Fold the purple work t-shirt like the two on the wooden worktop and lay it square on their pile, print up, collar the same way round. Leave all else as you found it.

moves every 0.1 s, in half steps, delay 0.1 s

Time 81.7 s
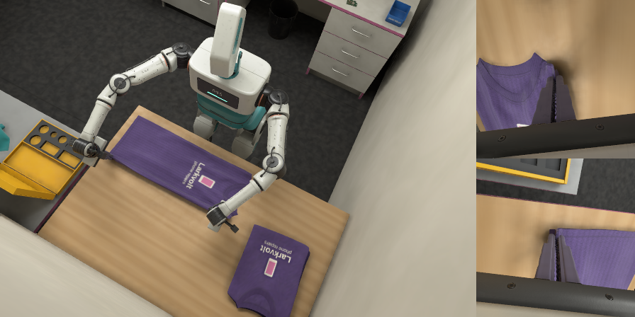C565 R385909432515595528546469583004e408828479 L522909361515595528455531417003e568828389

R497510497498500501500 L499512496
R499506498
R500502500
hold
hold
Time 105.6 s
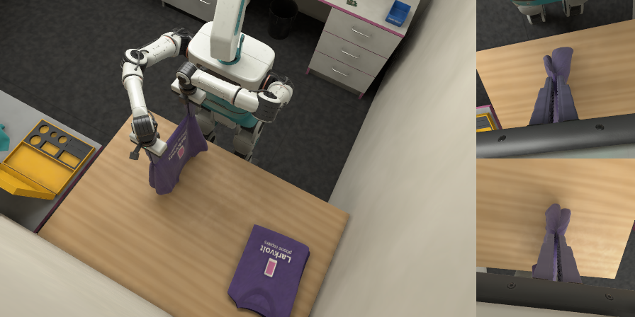C565 R451826394501600500415501553007e434773466 L484826447501600499585499447007e551756413

R492488500499510498500 L509488489499510498500
R492486500498510499500 L509488489499512498500
R490486501498512499500 L511488487497512497500
R490486503498512499500 L512486484497512497500
R490486501497512497500 L512486484497512497500
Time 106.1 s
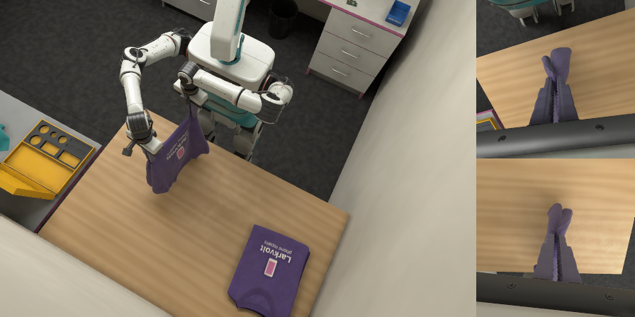C565 R448822394502600498421503562007e433771467 L487823443503600498579497438007e553756412

R490488501497514497500 L514488482497514497500
R488488501497516497500 L513488480497516497500
R488488503497516495500 L513488478497516495500
R488488503497516495500 L512488476495516495500
R486490504495518495500 L512488476495518495500
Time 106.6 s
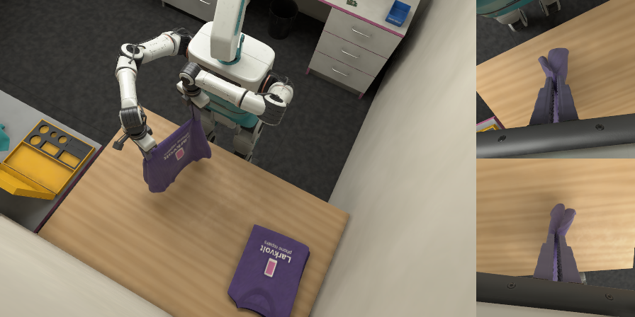C565 R445819394505600494430508571006e430770470 L490820438505600495570492429007e555757411

R486490504495520495500 L515490473495520495500
R486490504495520495500 L514492469495520495500
R489492505495520495500 L514492467492520494500
R489492505492522494500 L515492465490522494500
R487492506490524494500 L515492463490524494500
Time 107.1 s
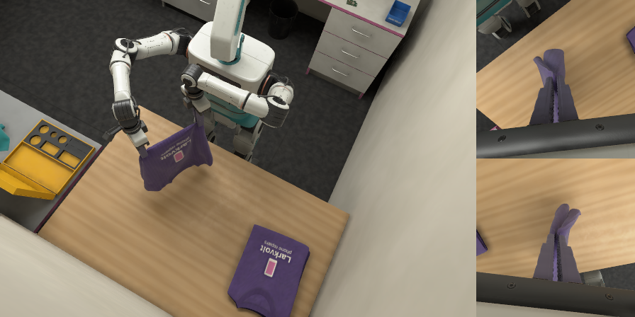C565 R442817395509599487447516584006e423769476 L495817429508599486553484417007e558758409

R488492508490526494500e475490536 L514494459490526494500e516498498
R488494508488526495500e475488538 L513494457488526495500e520490505
R489494507488526495500 L513494455486526493500e522484511
R491494506486526495500 L508494454486526493500e518488505
R491496506486526495500 L506496453486526495500
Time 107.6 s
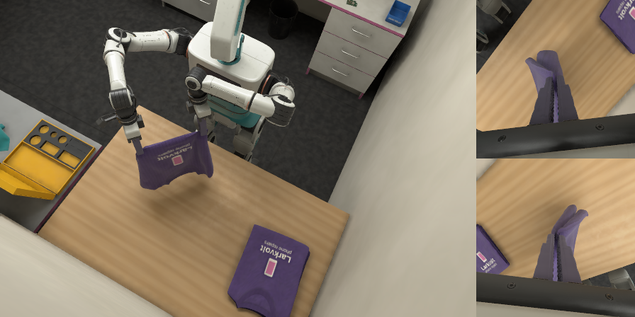C565 R439815397508596475468527591006e418767485 L498816418509596475532473409007e562756410

R489498507486524495500 L505496451484526496500
R491498505484524496500 L503498451484526496500
R491498505482526496500 L501498452483524498500
R493496504483526498500 L499498449481524499500
R492498502481526499500 L496498447481526499500
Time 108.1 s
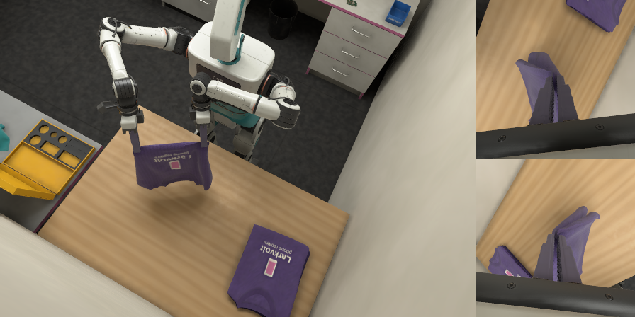C565 R436815399504591459492541591006e411766496 L499815404504591459509459409007e567757408

R494498502481524499500 L494498448481526499500
R494498502482524501500 L492498448480524501500
R494498500480524501500 L491498451478522502500
R495500497480522501500 L491498451478522504500
R495500495480520503500e505486519 L487498454480520503500
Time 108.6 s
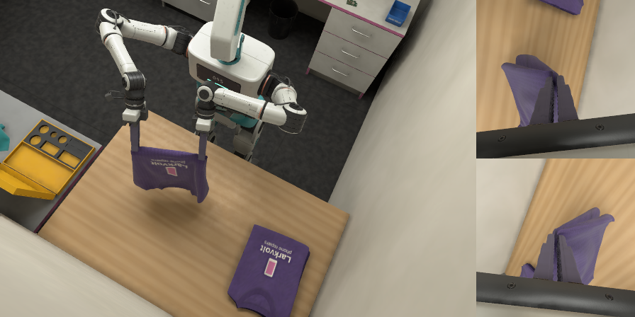C565 R434814399490581442513559580006e408765506 L496814389490581442487441420007e574760405

R495500495481518505500 L488500456480518503500e524508496
R497498495481516505500 L487500458481518505500
R494498493483516505500 L485498461481516505500
R494500491483514505500 L486498462483514505500
R495500491483514505500 L484500465483514507500
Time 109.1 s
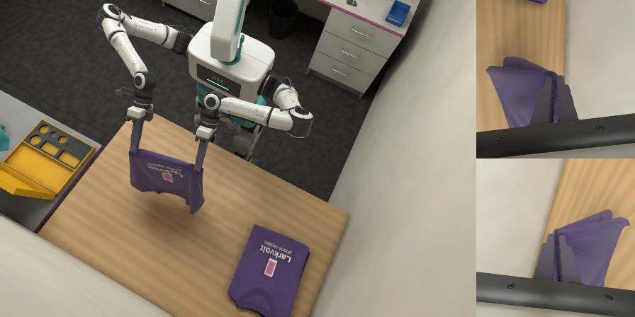C565 R433814397477569431521573565006e410762508 L492814377477569431478427435007e580764403

R495500491483512507500 L487500466483512507500
R495498489483512507500 L487498468483512507500
R495500489483510507500 L485500469483510507500
R495500489483510507500 L486500471484510509500
R493500489485508506500 L486500473486508508500
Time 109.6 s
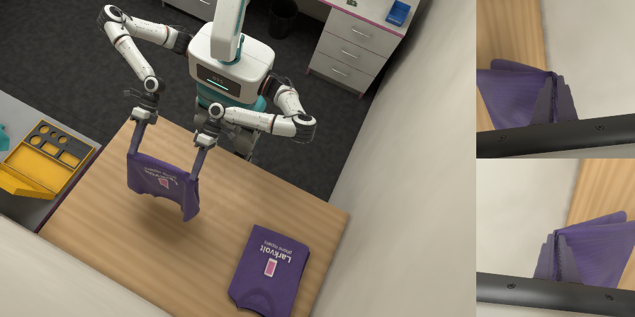C565 R432814394466556425522583552006e411761505 L489815369467557425477418448007e583767401

R493500489487508506500 L489498474486508508500
R494500491488508508500 L489500476485506506500
R495500491488506508500 L490500478487506506500e505508497
R495500489487506506500 L488498480489506507500
R494498491489504505500 L489498482489506507500
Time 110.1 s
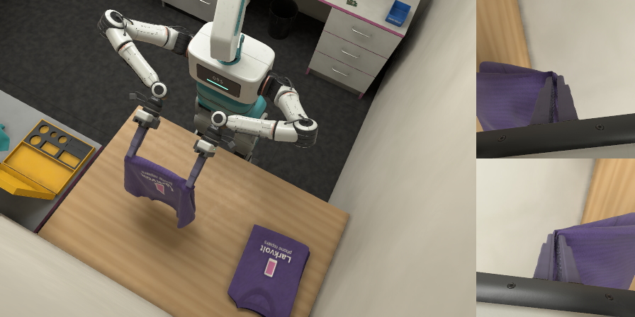C565 R430814391458544421520590539006e412762500 L486814362458544421479410461006e586771399

R498500494495502503500
L499500496
hold
hold
hold
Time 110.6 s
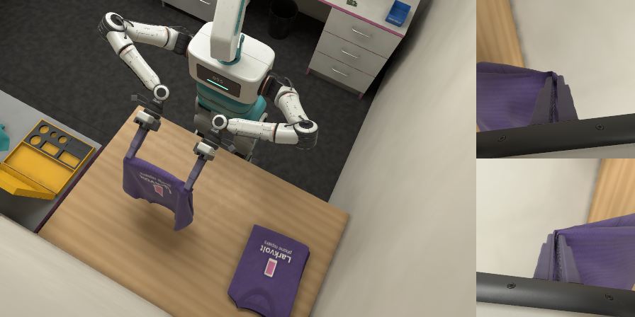C565 R430815390456541420519591536006e413763498 L485815360456541420481409464006e587773398

hold
hold
hold
hold
hold
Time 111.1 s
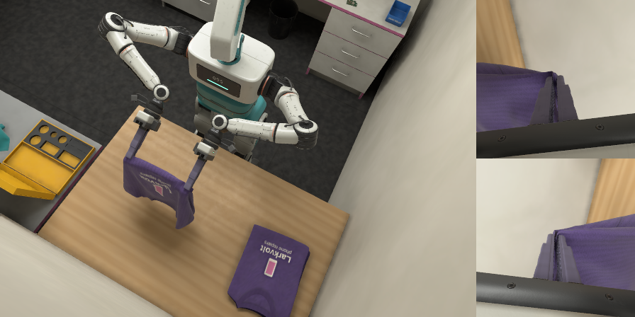C565 R430814390456541420519591536006e413763498 L485815360456541420481409464006e587773398

hold
hold
hold
hold
hold
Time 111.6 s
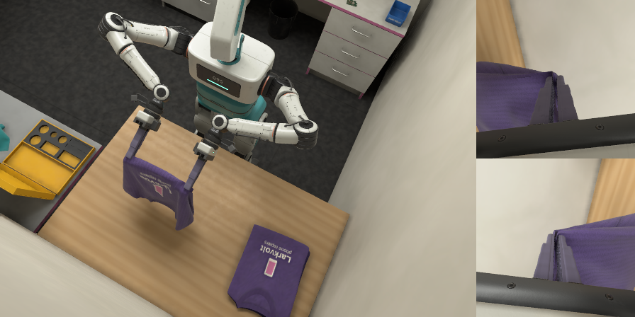C565 R430814390456541420519591536006e413763498 L485815360456541420481409464006e587773398

hold
hold
hold
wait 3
B499500497
B498500490
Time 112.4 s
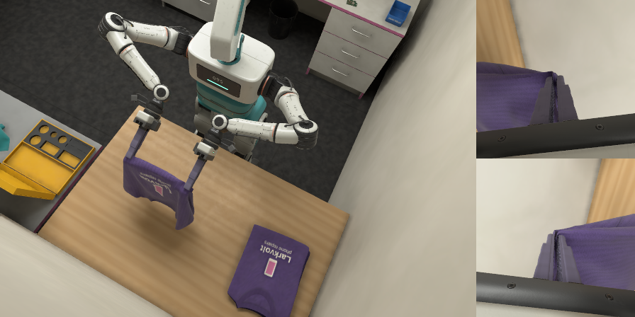C565 R430814390456541420519591536006e413763498 L485815360456541420481409464006e587773398

R501498502498500501500 B496500479
R499498502 L499498502 B493500469
R497500503 B491500459
L499498503 B489501450
R499498503 B488501443
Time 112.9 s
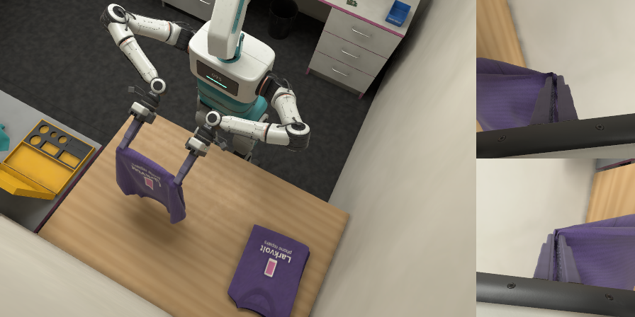C565 R419814405447540425523592533006e415763517 L470814369447541426477409466006e573773395

Re504492500 B486501436
L499498503 B485501431
R501500502 B484501426
R499500503500502500500 B484501423
L500500500 B483501422
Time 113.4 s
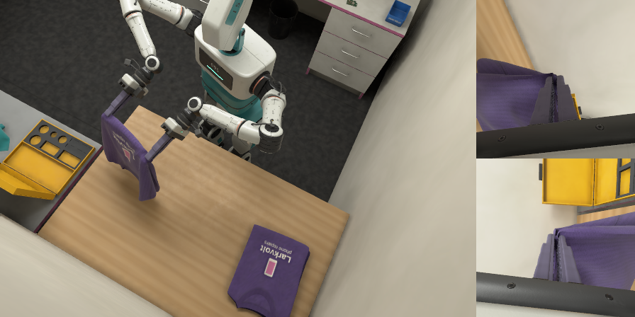C565 R401814444430540441531592526006e427762554 L441814396430541442469409474006e546773394

B483501422
B483501424
B484501427
B485501430
B486501435
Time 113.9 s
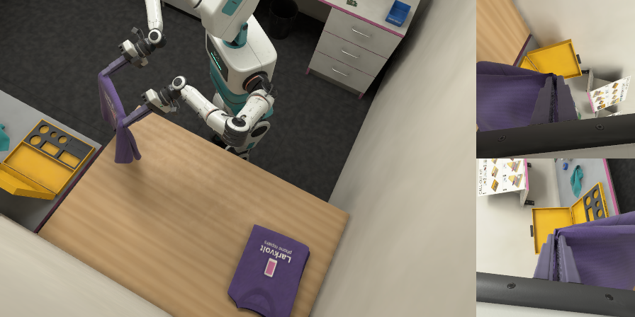C565 R394814491416540465537592516006e450762589 L418814433416541464463409484006e519773401

R501500498 B488501443
B490501451
R499500497 B491500459
R499500497 L501500498 B493500468
L501500498 B495500478
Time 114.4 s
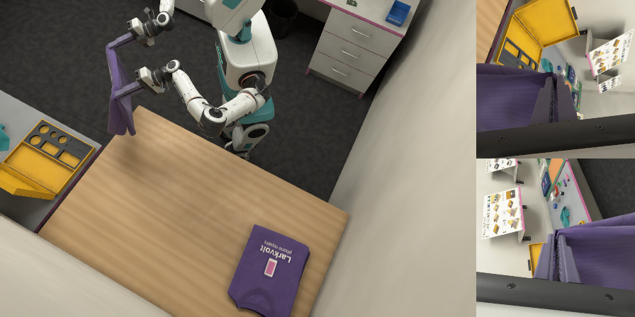C565 R396814521410540481539592509006e467762604 L410814459411541480460409491006e505773408

R499500497 B498500489
R498500495 L500500496 B496500497
R499500497 B486500500
B472500500
L508494501 B459500500
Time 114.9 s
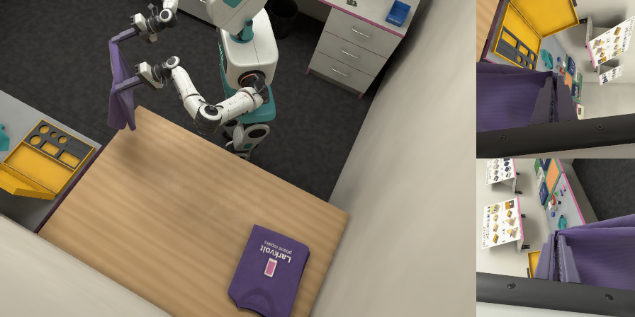C565 R399815527410541485540591507006e474762607 L410815465410541484460409493006e504773410

B449500500
B443500500
R502500501500498500500 B442500500
B445500500
B452500500
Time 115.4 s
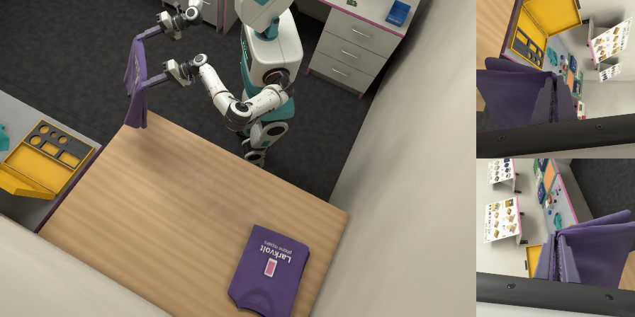C565 R431814533410540484540592507006e507762614 L441814471410541484460409493006e537773415

R496500498 B463500500
B477500500
hold
B500500504
B502500512
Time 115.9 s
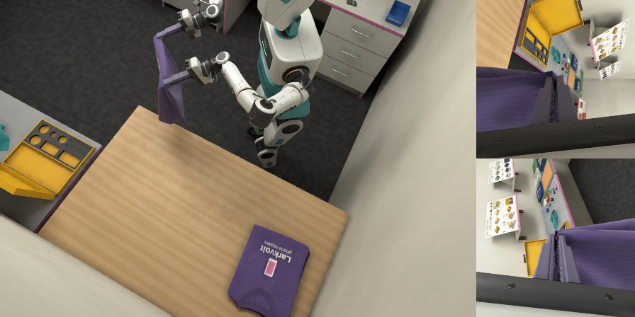C565 R445814535410540484540592507006e518762615 L456814473410540484460409493006e549773417

B500500521
L505498498 B500500529
B499500536
R499500497 B499500544
B500500551
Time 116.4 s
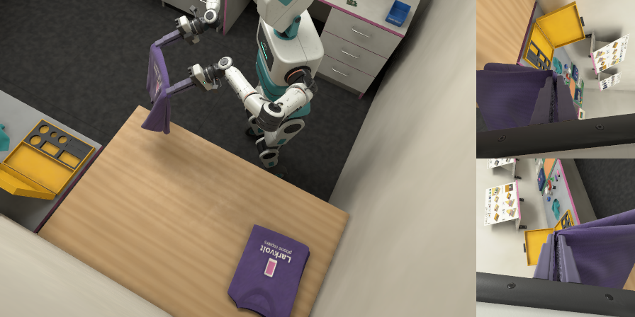C565 R444814521412540476539591511006e510762608 L461814461412541477461409489006e558773413

B500500557
L501500498 B500500563
R501500498 B500500568
L501498498 B500500572
L501498499500498500500 B500500575
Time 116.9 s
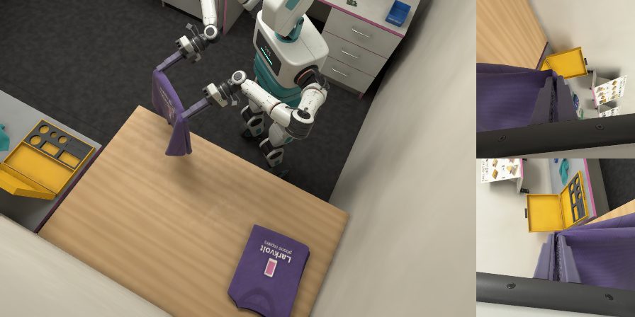C565 R450814487419541457536591519006e495762586 L480815432419541457464409481006e586773407

B500500578
B500500580
B500500581
B500500581
B500500580
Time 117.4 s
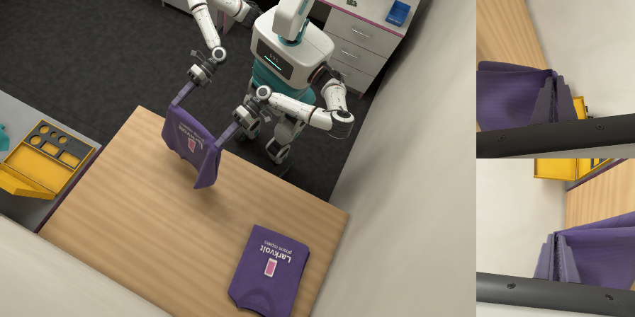C565 R470814445436541435528591529006e483762553 L515814401436541435472409470006e623773410

L500500500 B500500578
B500500576
B500500573
B500500568
B500500563
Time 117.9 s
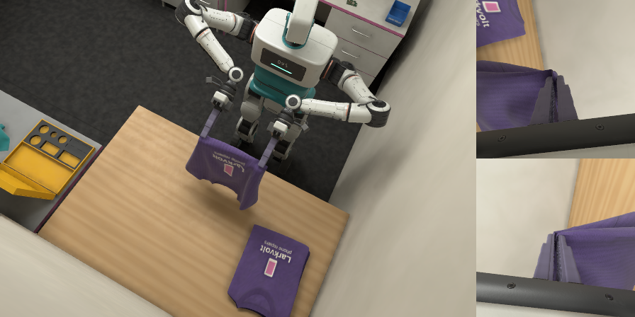C565 R504814408460541418517591537006e483762512 L561814381460541418483409463006e663773426

B500500557
B500500551
R498500502 L498500500 B500500544
B500500537
B500500529
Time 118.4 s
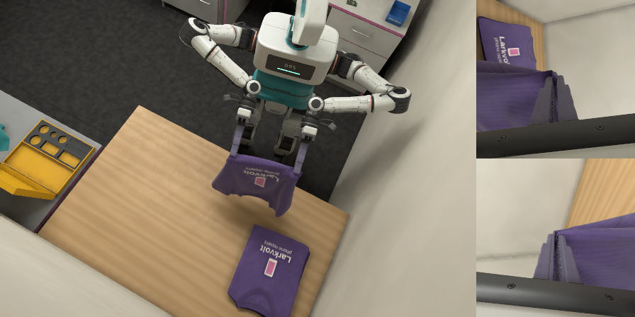C565 R530814393477541411510591539006e488762491 L591815377478541412490409460006e681773440

B500500521
R498500500 L498498502 B500500512
R496500502 L496498502
hold
hold
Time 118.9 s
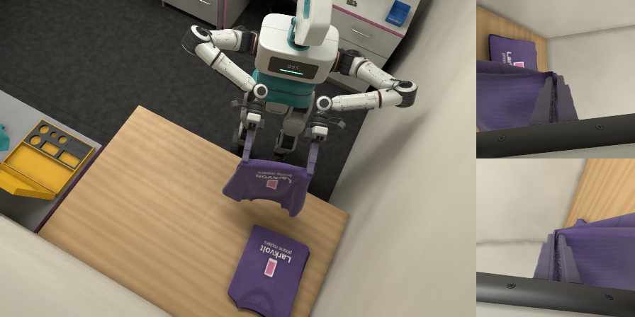C565 R537815389482540410508591540006e489762487 L599814377483541410493409460006e684773443

hold
hold
hold
hold
hold
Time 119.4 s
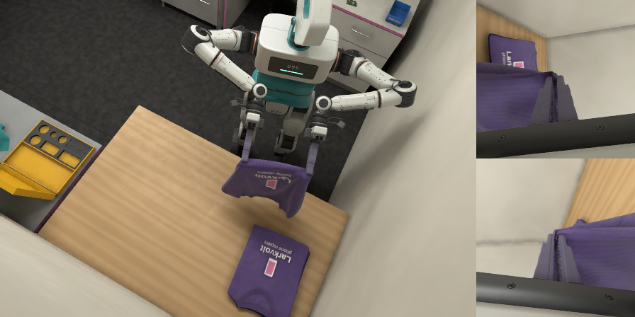C565 R537814389482540410508591540006e489762487 L599814377483541410493409460006e684773443

hold
hold
hold
hold
hold
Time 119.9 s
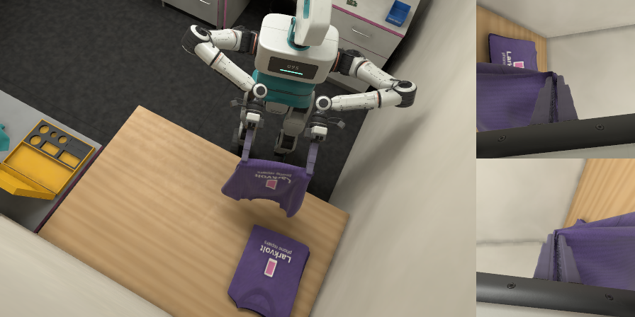C565 R537814389482540410508591540006e489762487 L599814377483541410492409460006e684773443

hold
hold
hold
hold
hold
